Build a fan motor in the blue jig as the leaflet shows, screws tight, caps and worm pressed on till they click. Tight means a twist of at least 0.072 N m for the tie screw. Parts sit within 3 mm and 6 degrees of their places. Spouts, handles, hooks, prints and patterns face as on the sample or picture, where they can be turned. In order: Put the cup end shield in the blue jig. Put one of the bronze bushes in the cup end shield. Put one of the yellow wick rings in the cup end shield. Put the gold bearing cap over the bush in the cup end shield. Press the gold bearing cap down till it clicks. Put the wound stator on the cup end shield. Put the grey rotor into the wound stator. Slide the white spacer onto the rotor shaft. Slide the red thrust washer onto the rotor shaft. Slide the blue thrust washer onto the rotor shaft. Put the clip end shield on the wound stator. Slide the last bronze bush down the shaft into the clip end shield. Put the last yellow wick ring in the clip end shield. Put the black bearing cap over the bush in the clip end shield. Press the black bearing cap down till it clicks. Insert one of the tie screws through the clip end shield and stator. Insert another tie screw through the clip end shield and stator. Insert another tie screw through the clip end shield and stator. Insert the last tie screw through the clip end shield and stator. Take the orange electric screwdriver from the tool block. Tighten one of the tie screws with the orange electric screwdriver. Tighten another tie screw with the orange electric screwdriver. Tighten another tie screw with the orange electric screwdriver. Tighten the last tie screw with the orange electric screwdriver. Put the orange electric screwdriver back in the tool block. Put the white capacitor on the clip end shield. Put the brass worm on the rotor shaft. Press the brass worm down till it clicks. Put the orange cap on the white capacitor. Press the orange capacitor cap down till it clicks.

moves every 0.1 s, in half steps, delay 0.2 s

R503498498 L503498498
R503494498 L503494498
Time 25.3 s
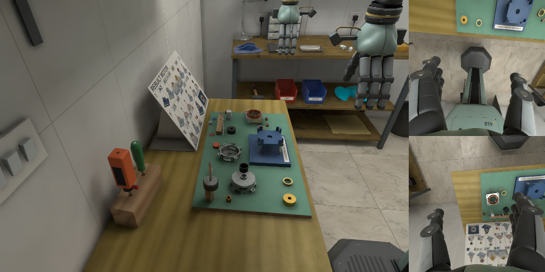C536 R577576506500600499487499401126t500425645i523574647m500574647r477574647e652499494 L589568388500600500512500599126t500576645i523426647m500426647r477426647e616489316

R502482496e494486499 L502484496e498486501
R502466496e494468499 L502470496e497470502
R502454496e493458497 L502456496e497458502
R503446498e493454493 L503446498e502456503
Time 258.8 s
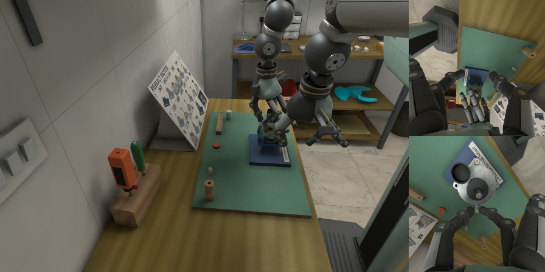C536 R545611427504600496567494426006t500487645i523597634m500511647r477598633e573506489 L553596373499599517400499499046t500533645i523398630m500469646r477398630e576510292

hold
hold
hold
hold
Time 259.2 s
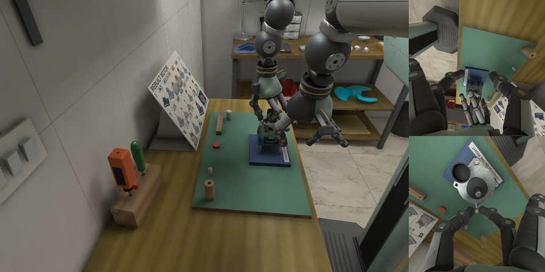C536 R545611427504600496567494426006t500487645i523597634m500511647r477598633e573505489 L553596373499599517400499499046t500533645i523398630m500469646r477398630e576510292

R504500502493500500500
R504502502486500500500
R503504505487500499500
R502506503493500500500
R503508500
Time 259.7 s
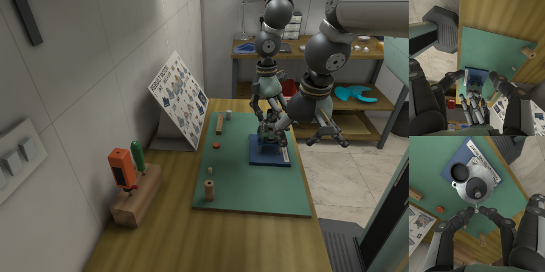C536 R545611427504599490567489426006t500487645i523597634m500511647r477598633e574507495 L553596372499598517400499499046t500533645i523398630m500469646r477398630e576510292

R504506499
R503502500
hold
hold
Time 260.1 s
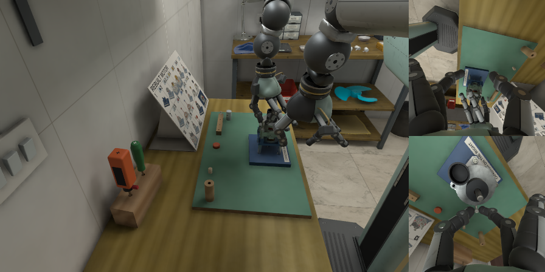C536 R545613427504599488567488426006t500487645i523597634m500511647r477598633e574508495 L553596372499599517400499499046t500533645i523398630m500469646r477398630e576510292

hold
hold
hold
hold
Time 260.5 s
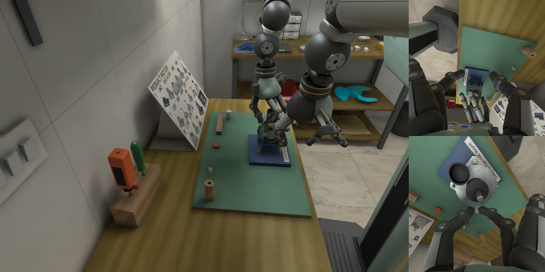C536 R545613427504599488567488426006t500487645i523597634m500511647r477598633e574508495 L553596373499599517400499499046t500533645i523398630m500469646r477398630e576510292

Ri500501499m500499500
Rt500499500i500501500m500501500
hold
Rt500498500i500501499m500501500
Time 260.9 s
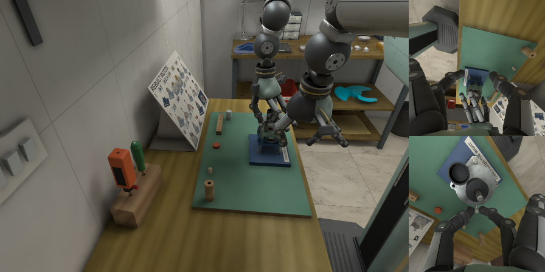C536 R545613427504599488567488426007t500487645i523596635m500511647r477598633e574508495 L553596373499599517400499499046t500533645i523398630m500469646r477398630e576510292

Ri500500501m500502500
Rt500498500m500503500r500501500
Ri500503498r500502498
Ri500504496r500503497
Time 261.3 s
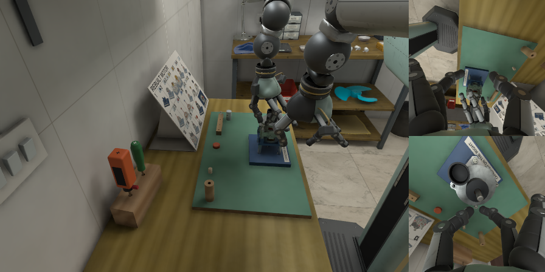C536 R545613427504599488567488426010t500485645i523597634m500513647r477598633e574508495 L553596373499599517400499499046t500533645i523398630m500469646r477398630e576510292

Rt500499500i500505496r500504497
Rr500504496
R503492500i500503498
R503482500r500502498
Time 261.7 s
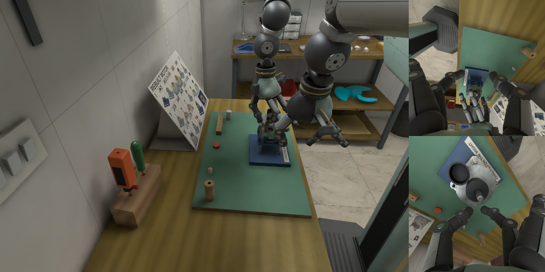C536 R545613427504599488567488426013t500484645i523601631m500515647r477599632e574508495 L553596373499599517400499499046t500533645i523398630m500469646r477398630e576510292

R504468502r500502498
R504458502i500501499
R501452502
R501456502
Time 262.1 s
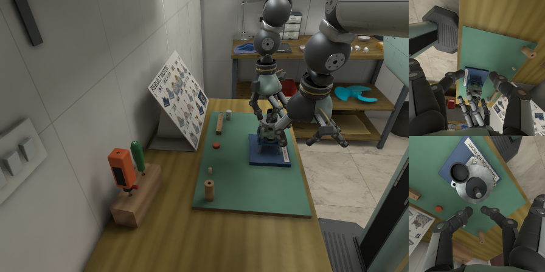C536 R545608427504599488567488426013t500483645i523601631m500515647r477602629e575505496 L553596373499599517400499499046t500533645i523398630m500469646r477398630e576510292

R503468500
R504482502
R502490503e502490496
R501496502
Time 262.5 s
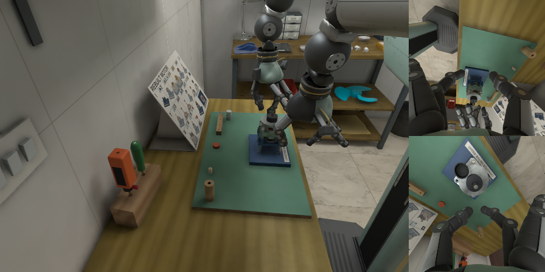C536 R545600427504599488567488426013t500483645i523601631m500515647r477602629e577501497 L553596373499599517400499499046t500533645i523398630m500469646r477398630e576510292

hold
hold
hold
R498488511500496500500t500498500m500502500
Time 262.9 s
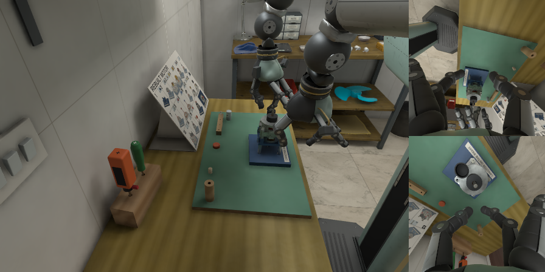C536 R545599427504599488567488426013t500483645i523601631m500515647r477602629e577500496 L553596373499599517400499499046t500533645i523398630m500469646r477398630e576510292

R492480527500490500500
R479492557501480502500
R464508584501466502500
R455524603503452500500
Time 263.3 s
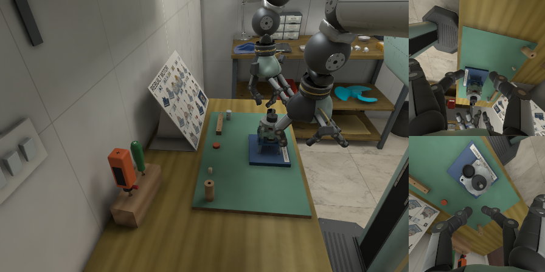C536 R542597433505599489573488432017t500482645i523601631m500516647r477602629e579498499 L553596372499598517400499499046t500533645i523398630m500469646r477398630e576510292

R454536606504442502500e502502506
R455540600505436504500e500502500
R458542596503432505500e493524507
R460546592503432505500e489548520
